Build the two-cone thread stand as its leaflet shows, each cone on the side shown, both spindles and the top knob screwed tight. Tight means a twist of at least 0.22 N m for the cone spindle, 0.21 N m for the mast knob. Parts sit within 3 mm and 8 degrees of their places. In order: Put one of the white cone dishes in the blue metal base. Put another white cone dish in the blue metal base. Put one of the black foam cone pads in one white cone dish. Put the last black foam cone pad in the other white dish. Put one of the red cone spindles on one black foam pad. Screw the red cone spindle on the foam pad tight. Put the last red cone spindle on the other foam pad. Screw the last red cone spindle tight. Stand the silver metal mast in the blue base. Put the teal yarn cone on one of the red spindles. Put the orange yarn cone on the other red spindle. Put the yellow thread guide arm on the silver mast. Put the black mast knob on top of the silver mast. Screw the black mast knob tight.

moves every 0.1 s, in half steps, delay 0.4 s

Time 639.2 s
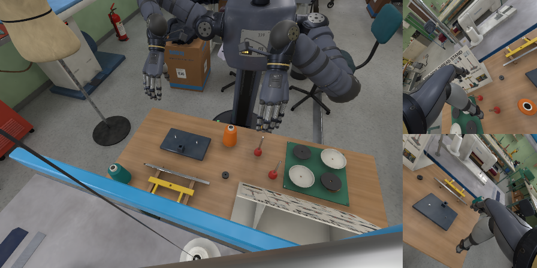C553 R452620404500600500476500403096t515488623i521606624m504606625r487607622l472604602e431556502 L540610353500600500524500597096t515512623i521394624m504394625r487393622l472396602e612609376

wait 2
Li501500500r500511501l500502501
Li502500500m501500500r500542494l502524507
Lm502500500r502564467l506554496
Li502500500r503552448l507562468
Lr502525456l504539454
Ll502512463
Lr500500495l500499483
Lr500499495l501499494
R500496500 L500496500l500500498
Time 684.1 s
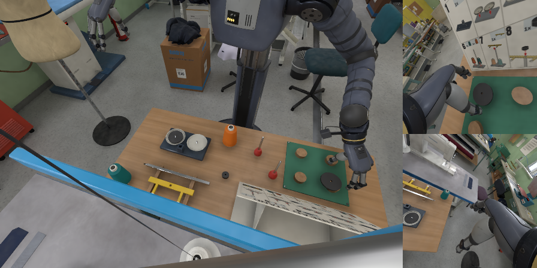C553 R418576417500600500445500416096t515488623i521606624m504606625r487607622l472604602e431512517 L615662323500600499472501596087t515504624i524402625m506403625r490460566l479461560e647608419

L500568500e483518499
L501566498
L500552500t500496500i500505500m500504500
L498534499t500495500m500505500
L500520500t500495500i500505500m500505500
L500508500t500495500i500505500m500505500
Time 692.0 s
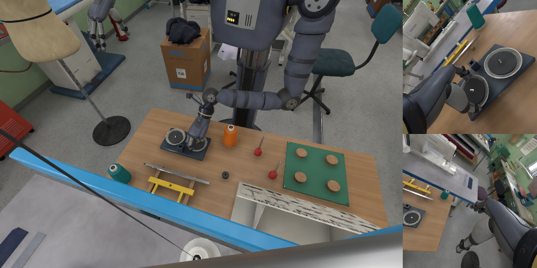C553 R418576417500600500445500416096t515488623i521606624m504606625r487607622l472604602e431512517 L482676375499600498558502582079t514501624i524406625m506408625r490458558l478459552e578633393

Lm500490499r500500502l501500502
Rr500499500 Lm500489499
Ri501500500m501500500r500480501l501492504 Lr500500502l500500502
Ri502500500m502500500r501448487l503463506 Lm500501500
Rr502437457l507439486 Lm500506501
Ri502500500r502457447l506445457 Lt500499500
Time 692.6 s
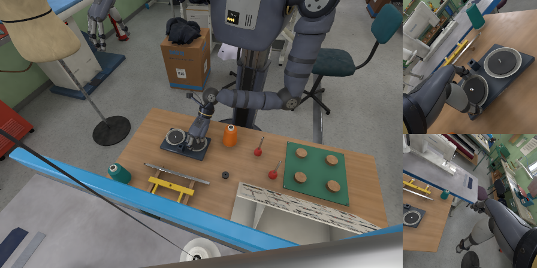C553 R418575417500600500445500416096t515488623i521606624m504606625r487607622l472604602e431512517 L482676376499600498558502581083t515503624i524404625m506407625r490459564l479461558e578633393

Rr502485460l505473453
Rr501498486 Lt500499500m500502500
Rr500500498l500500493 Lt500499500m500501500
R500502500t500504501i500493501m500496500r500500497l500500497 L500498500t500498500
R497508501496500494500t500512501i500485501m500488500 L500484500
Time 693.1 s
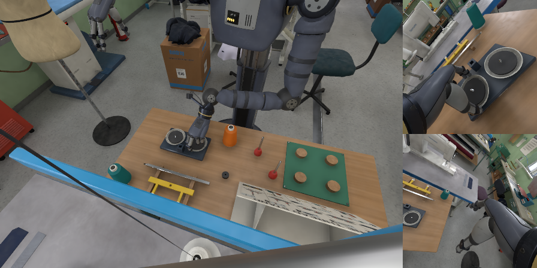C553 R418575417500600500445500416096t515488623i523605624m506606625r489541584l478543590e431512517 L482676375499600498558502582086t515504624i524404625m506402625r490459566l478461560e578633393

R494516499492502483500t500511501i500486501m500488500 L502464496
R488530497482504471500t500513500i500489500m500488500 L507436483500502500500t500501500
R490548489476502459500t500512500i500489500m500488500 L517416466500506500500e507486459
R501560472472498453500t500513500i500489500m500488500 L528416440501512498500e522478440
R515566456471494450500t500512500i500491500m500488500 L540424417501516498500e535472430
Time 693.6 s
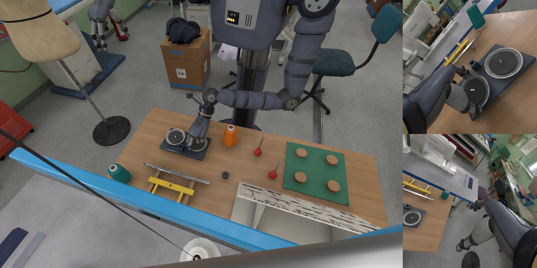C553 R418576417502600499445500416092t515492624i524598626m506602625r490540567l479539560e430513518 L482675375499600498558502582083t515502624i524404625m506404625r490459566l479461560e578633392

R532564442472490453500t500504500m501495500 L546430404500516500500e544466428
R544558434474488458500t500503500m501495500e472678470 L548434403500516500500
R555552428477486462500i500498500m500499500e487690451 L548436403503518499500
R568546423478482464500t500509499i499495499m500495499r500501498l501501499 L548438403503518499500
R582540418480480470500t500502500i500499500m500499500r500501500l501500500 L554436406500518500500
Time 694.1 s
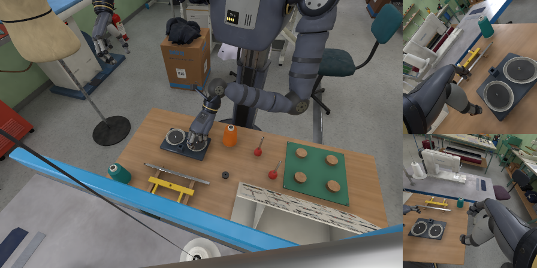C553 R419589411540589478446504416054t515512624i524580626m506582625r490540566l478539560e421539521 L489654362499600498564502577084t515503624i524404625m506404625r490459566l479461560e583629380

R589534416483480473500i500501500 L561436409500518500500
R598528420486478477500r500500501l500500501 L571434417502520501500
R602522425487478479500 L577432429502520501500
R605518430489478484500i500501500 L587432446500520500500
R608514436490476487500 L594432460500522500500
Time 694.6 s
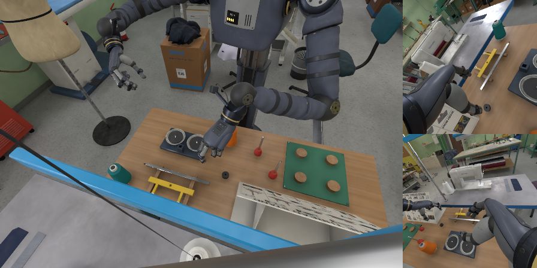C553 R437602390572563471462502408041t515519624i523574625m506576625r490541565l479539559e419586505 L502636336499600499576501565084t515503624i524404625m506404625r490459566l479461560e597616363

R612512442491476490500 L602434477501522498500
R616512448492476492500 L607438494503522499500
R619510456493474497500 L609442510502520501500
R621510463494474499500 L607446520502518501500
R622514470495474502500 L595454526503516499500e583434545
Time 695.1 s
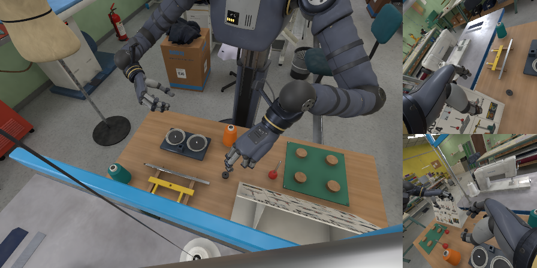C553 R467608370588545484484497401046t515516624i524577625m507577625r490541566l479539560e427608479 L525618318499600499588501548084t515503624i524404625m506404625r490459566l479461560e616600355

R624516475495474507500 L581462529501514498500e561460546
R624520482495472511500 L571472527501514498500e536494542
R622528490494472515500 L570476524503512497500e516528538
R621536498492472518500 L584478528503514497500e508550543
R619544506491470525500 L597482533503516499500e503554547
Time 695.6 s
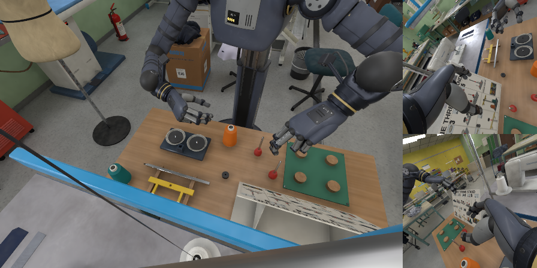C553 R501611359591542505509491401046t515516624i524577625m507577625r490541566l479539560e439616456 L554602321499600499595502531084t515503624i524404625m506404625r490459566l479461560e642581364

R613554512488466532500 L590500533503514499500
R600564515485466539500 L571518527503510497500
R575572513484468543500 L546526515503506497500
R550574511481470544500e529472449 L523526508
R526562505481474540500e508460451 L509518504
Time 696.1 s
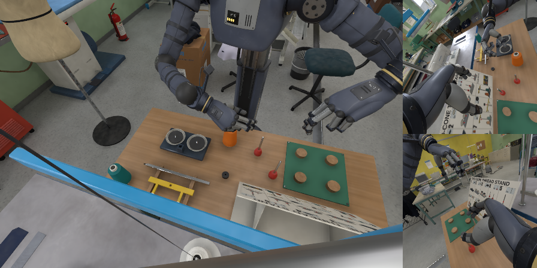C553 R537622359576559528542489410046t515516624i524577625m507577625r490541566l479539560e456615434 L578594329498600499599502516084t515503624i524404625m506404625r490459566l479461560e648592379

R510548498483480534500e496452455 L503506503501500498500
R502532496488488523500e495460467
R499518497492494514500e496476483
Re497488492
hold
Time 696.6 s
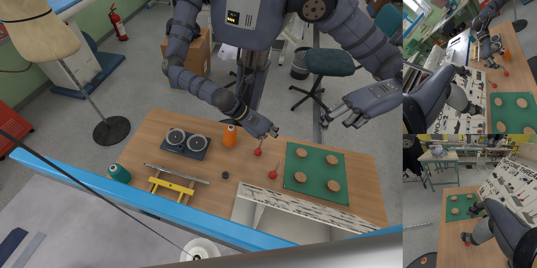C553 R552641362541585533567496426046t515516624i524577625m507577625r490541566l479539560e462609422 L587599333499600500599501512084t515503624i524404625m506404625r490459566l479461560e647597384

R499500502
hold
R500500500
hold
hold
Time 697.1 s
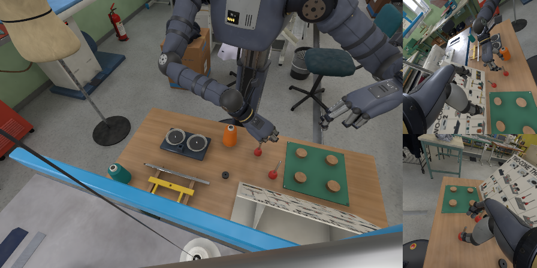C553 R551646361528591529572500431046t515516624i524577625m507577625r490541566l479539560e462603417 L588599333500600500599500512084t515503624i524404625m506404625r490459566l479461560e647597384

R502532501e501498498
R500566500e506504501
R498580499
R500582500
R501582503
R499580502
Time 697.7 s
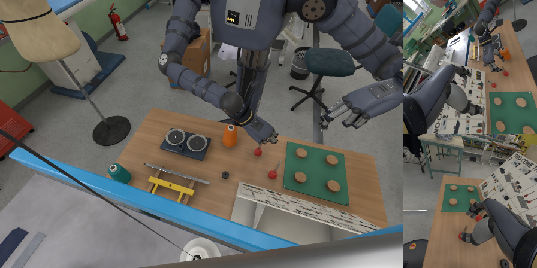C553 R552651361528591529572500431046t515516624i524577625m507577625r490541566l479539560e462603417 L588599333500600500599500512084t515503624i524404625m506404625r490459566l479461560e647597384

R500572500
R500560500t500504500i500496500m500496500
R499542502t500505500i500495500m500495500
R500526500t500505500i500495500m500495500
R498514499t500504500i500495500m500495500
